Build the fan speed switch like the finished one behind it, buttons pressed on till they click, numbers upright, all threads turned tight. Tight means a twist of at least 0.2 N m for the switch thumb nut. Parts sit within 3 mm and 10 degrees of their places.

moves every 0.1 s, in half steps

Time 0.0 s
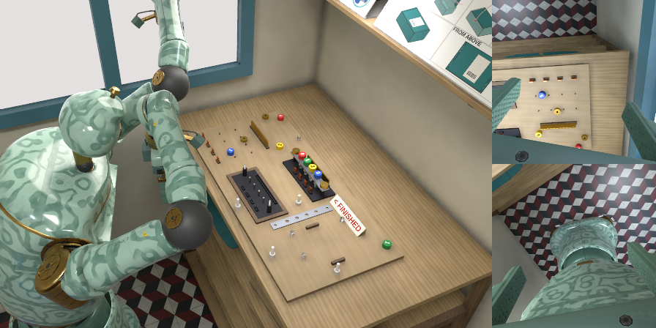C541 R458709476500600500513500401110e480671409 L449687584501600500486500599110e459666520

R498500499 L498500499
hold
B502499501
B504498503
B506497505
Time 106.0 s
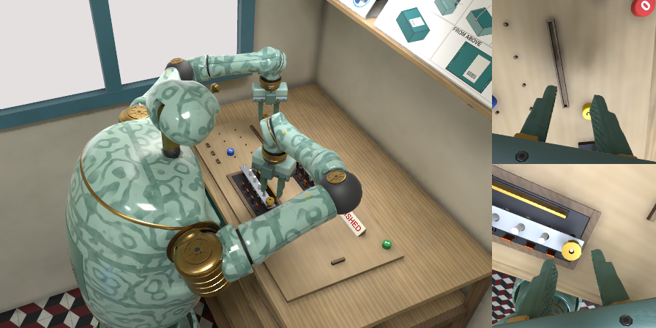C541 R526742506500600500588500453038e555678440 L526745598500600499600500509037e455702594

R496500502500482500500 L501518605501470498500
L501520602503468500500
L502524592503468500500
L503524575501470498500
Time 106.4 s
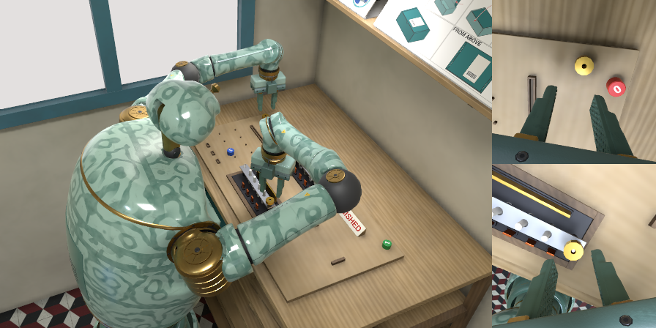C541 R526742506500600500591500458038e555678440 L526750620500600499594500533037e459704592

L503524547501476498500
L502524520503484500500
L502516504
L502504501
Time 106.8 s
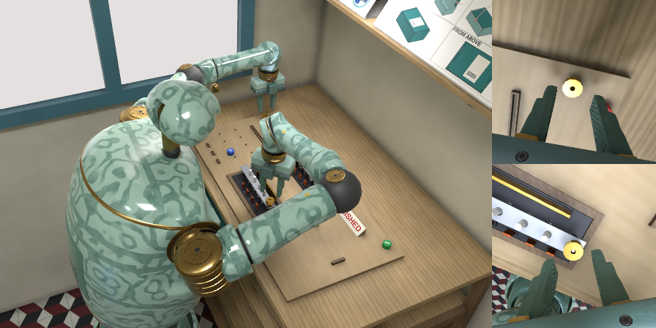C541 R526742506500600500591500458038e555678440 L526754625500600500591500542037e462705591

hold
hold
L500498497
hold
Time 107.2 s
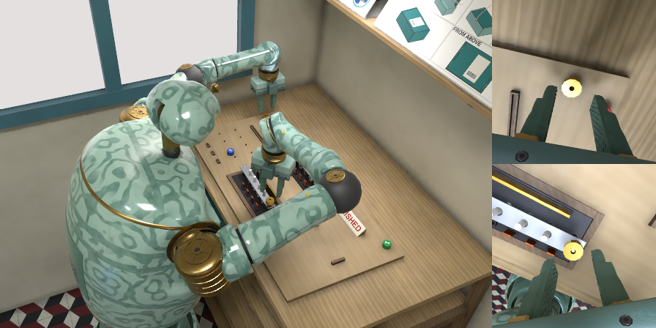C541 R526742506500600500591500458038e555678440 L526754625500600500591500542037e462705591

R498500499502496501500 L500500497500494500500
R498504499502486501500 L498504496500486500500
R497508500500480500500 L499508494500480500500
R497508500500478500500 L498508496500478500500
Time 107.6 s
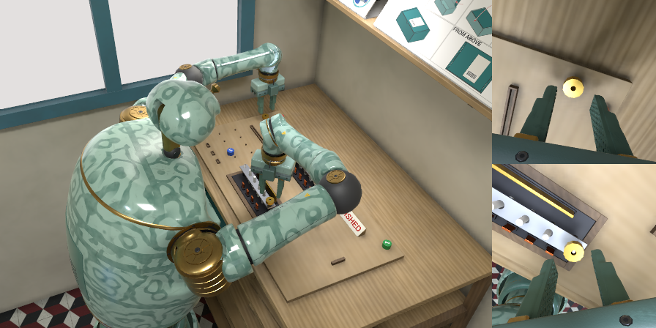C541 R525744506500600500595500468038e555678440 L526755624500600500585500552037e461706591

R499510502500482500500 L498510496500482500500
R498518499500490500500e503516503 L498516496
R498524499e505524504 L498522499
R498526499e504520501 L500524500
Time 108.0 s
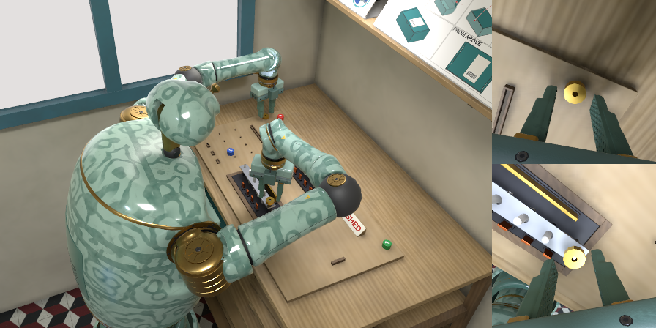C541 R525748506500600500597500474038e556681441 L526759624500600500582500557037e461707592

R498522499 L500522500
R498514499500500500500 L498514499
R498506499 L498506499
R500502500 L500502500
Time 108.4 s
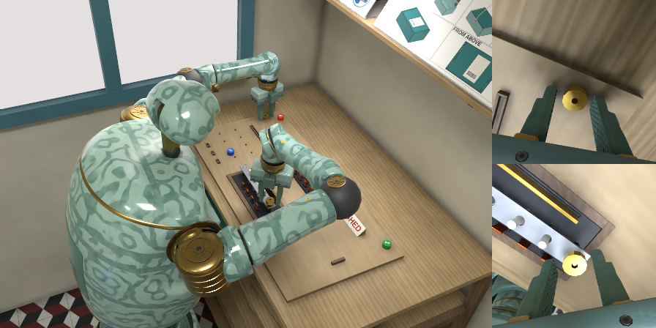C541 R525751506500600500597500474038e556684441 L526762624500600500582500557037e461709591

R500500500500500500462 L498500499500500500463
L498500499
hold
hold
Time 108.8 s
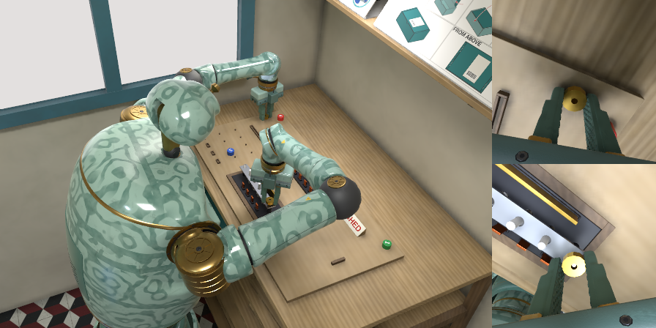C541 R525751506500600500597500474023e556684441 L526762624500600500582500557023e461709591

hold
hold
hold
hold
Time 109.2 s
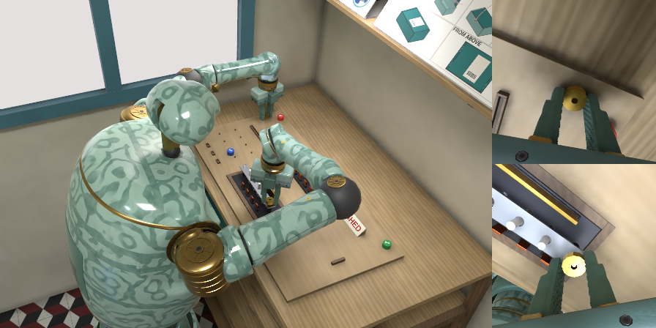C541 R525751506500600500597500474023e556684441 L526762624500600500582500557022e461709591

L498492499500496500500
L499480494500486500500
L495470481500470500500
L489466454500450500500
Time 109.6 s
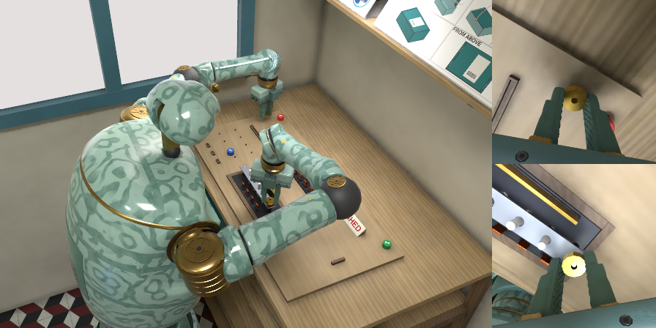C541 R525751506500600500597500474023e556684441 L525758621500600501571499571022e459707592

L484464432499434502500
L479464415499428502500
L478466404499426502500
L476470400496426502500
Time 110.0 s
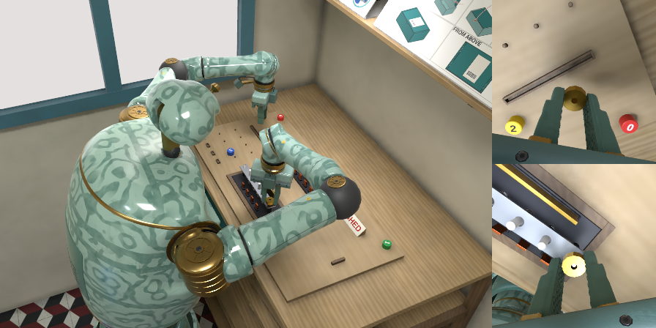C541 R525751506500600500597500474023e556684441 L521751602500600501524499597022e450702595

L478474401496430502500
L476476400499430502500
L476478400499432502500
L476480400497432500500
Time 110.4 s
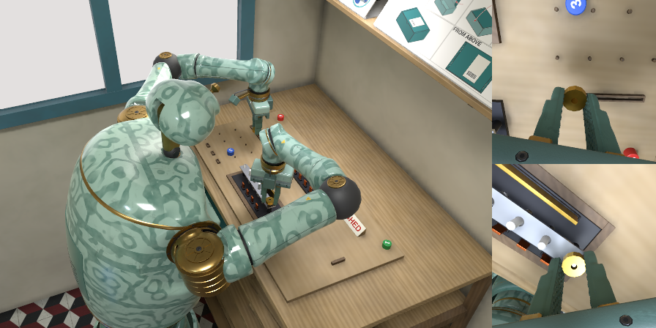C541 R525751506500600500597500474023e556684441 L516746580500600501471499596022e446698595

L478480398497430500500
L476482400497430503500
L476486400497426503500
L479490400499422502500
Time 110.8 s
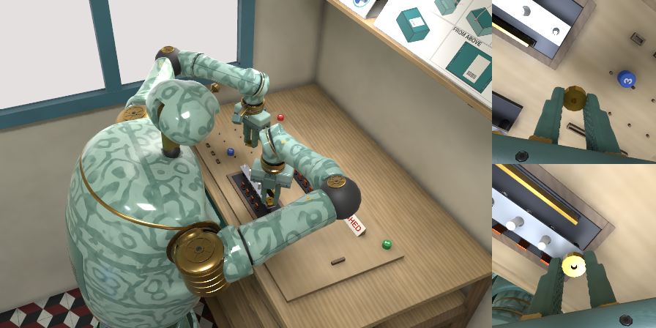C541 R525751506500600500597500474023e556684441 L511743558500600501425500566022e448692595

L478496407500422500500
L483504429499430502500
L489514454497446500500
L495522478498472499500
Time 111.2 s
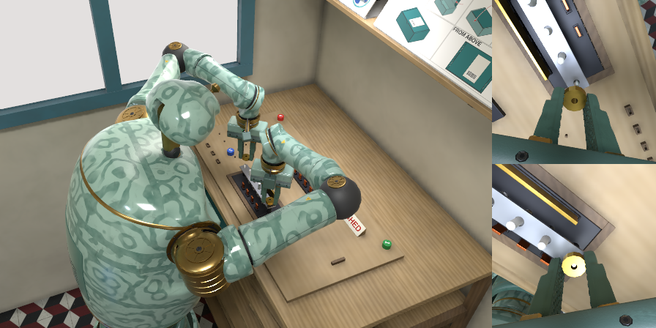C541 R525751506500600500597500474023e556684442 L508746545500600500403500525022e454688593

L498520493500490500500
L500510500
hold
hold
L497500503501500498500
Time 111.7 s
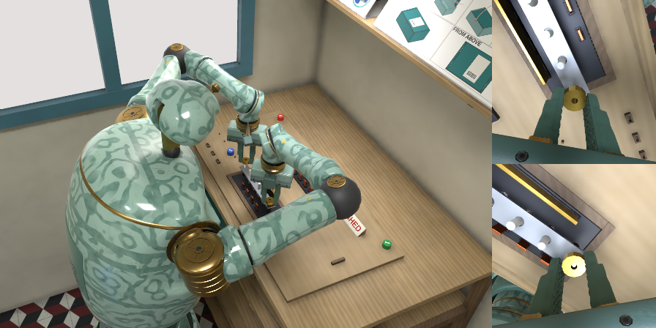C541 R525751506500600500597500474023e556684441 L508748545500600500403500523022e455689593

L495502506
L496504505
L499508502
L498510499
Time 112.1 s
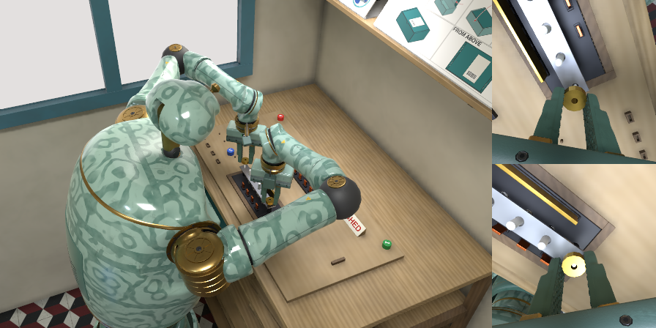C541 R525751506500600500597500474023e556684441 L508749546500600500403500523022e453690593

L498512499
L498512499
L500512500
L500508500
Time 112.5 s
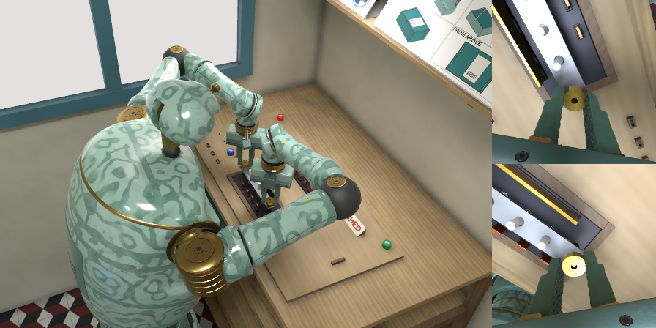C541 R525751506500600500597500474023e556684441 L508752546500600500403500523022e454691594

L499504502
L499504502
hold
hold
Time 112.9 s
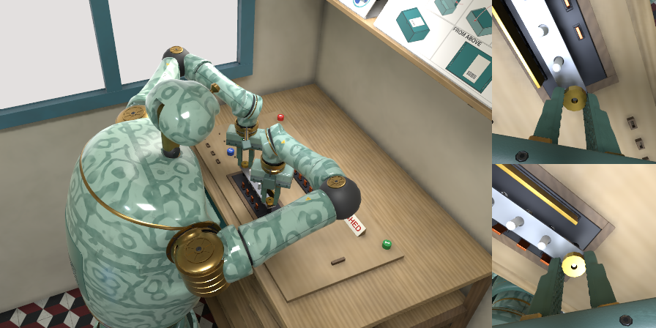C541 R525751506500600500597500474023e556684442 L507752546501600500403500523022e454691594

hold
hold
hold
R498502499500548500500 L500504500501548498500
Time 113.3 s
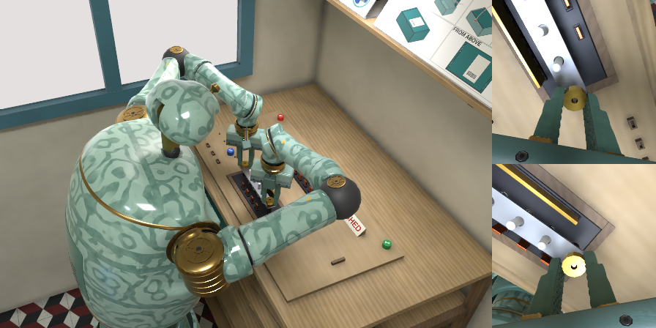C541 R525751506500600500597500474023e556684442 L507752546501600500403500523022e454691594

R498504499500596500500 L502504501501596498500
R498504499499610502500 L500504500500612500500
R498504499499612502500 L500504500500612500500
R498504499498614499500e506528499 L500504500500614500500
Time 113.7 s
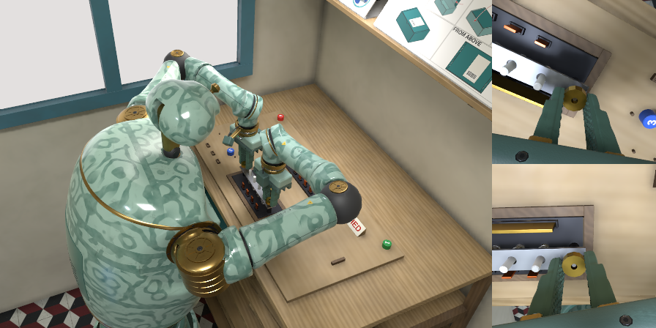C541 R525751506499600501549501413023e557687441 L508752545501600501448500585022e454695594

R497504500498612499500 L500504500500612500500
R497504500499614502500 L500504500500614500500
R497504500499614502500 L497504500500616500500
R497504500499614502500 L497504500500614500500
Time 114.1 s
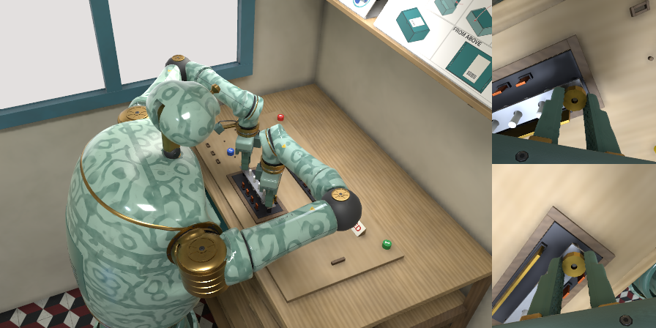C541 R525751506500600501466500406023e558692441 L508752545500600501531499595022e455700594

R499504502497614500500e502532501 L497504500500614500500
R499504502497612500500 L497504500500612500500
R499504502500614500500 L496504502500614500500
R499504502500614500500 L497504503498614499500
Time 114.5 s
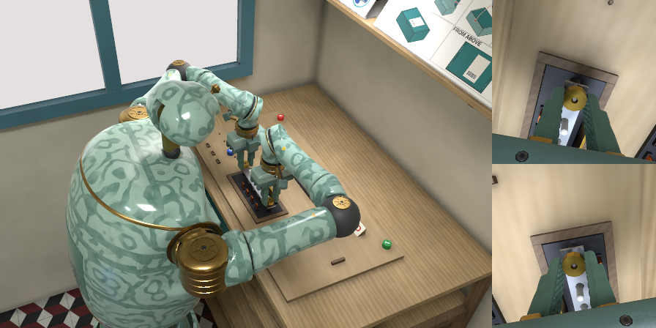C541 R525751506500600500406500465023e558698441 L508752544500600501592499538022e455704593

R499504502500612500500e497538503 L497504503500614500500
R499504502500612500500 L497504503500614500500
R499504502500614500500 L497504503500614500500
R499504502498612499500 L496504505501612498500
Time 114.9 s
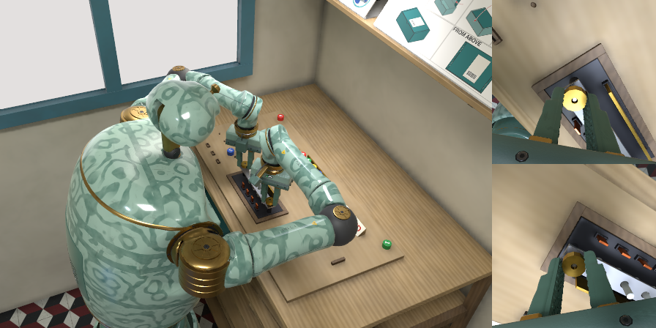C541 R525751506499600501413499549023e558705441 L507752544500600501589500454022e455709593

R499504502498612499500e493538505 L499504504500614500500
R499504502499616502500e495530503 L499504504500616500500
R499504502499616502500 L499504504498614499500
R499504502498612499500e497508500 L499504504498612499500e496536492
